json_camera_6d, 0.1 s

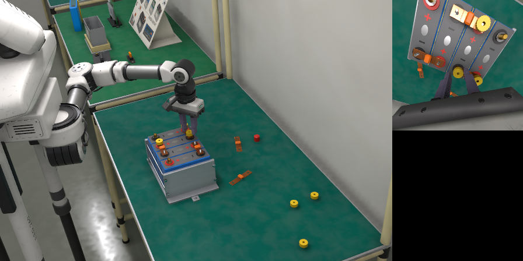R -23 -5 1771, 8 82 56, -84 -24 48, 30. Base. Camera 1160, -8 -82 -57
{"arm": {"position": [-0.023, -0.005, 1.771], "rotation": [-0.531, 0.512, -0.675, -0.843, -0.243, 0.479], "gripper": 0.030}, "base": [0.000, 0.000, 0.000]}

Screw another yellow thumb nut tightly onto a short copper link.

{"arm": {"position": [-0.004, -0.001, 1.744], "rotation": [-0.448, 0.533, -0.718, -0.890, -0.193, 0.412], "gripper": 0.040}, "base": [0.000, 0.000, 0.000]}
